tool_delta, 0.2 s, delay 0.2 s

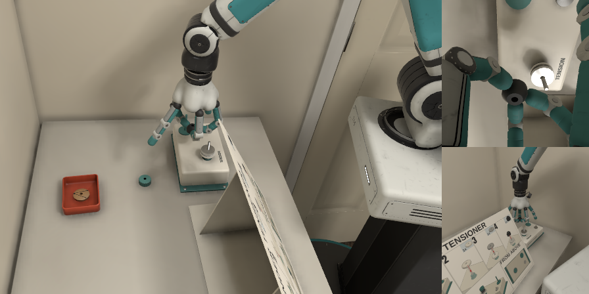R 11 641 774, 0 100 0, 76 0 -65, 22, tips 0 -19 132, 92 -30 144, 11 15 132, -11 15 132, -100 -32 140. Base. Camera 1550, 8 66 75, 99 -12 0

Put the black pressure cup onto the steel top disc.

R522538516500500499486t500508495i499500500m496494496r504494496l500500500
